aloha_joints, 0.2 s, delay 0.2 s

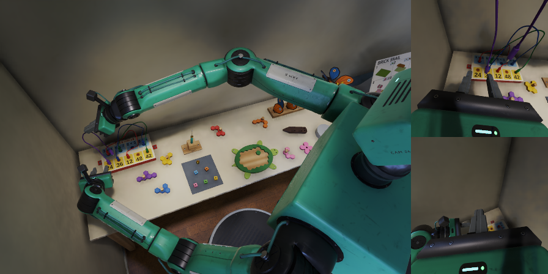R joints 89 -7 -105 52 73 -29 -149, 796 230 373, 57 55 -61, 69 -72 0, 0. L joints 27 9 7 71 47 -64 126, 767 282 159, 64 -49 -59, -61 -79 1, 35. Torso joints 788. Base. Camera 217 380 1108, 28 -45 -85, -79 -61 6
[0.471, 0.163, 0.130, 1.243, 0.818, -1.111, 2.195, 0.32, 1.558, -0.118, -1.826, 0.916, 1.278, -0.502, -2.599, 0.00, 0.788, 0.000, 0.000, 0.000]

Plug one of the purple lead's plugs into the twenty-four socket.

[0.471, 0.163, 0.130, 1.243, 0.818, -1.112, 2.195, 0.32, 1.560, -0.113, -1.826, 0.924, 1.274, -0.503, -2.593, 0.00, 0.788, 0.000, 0.000, 0.000]
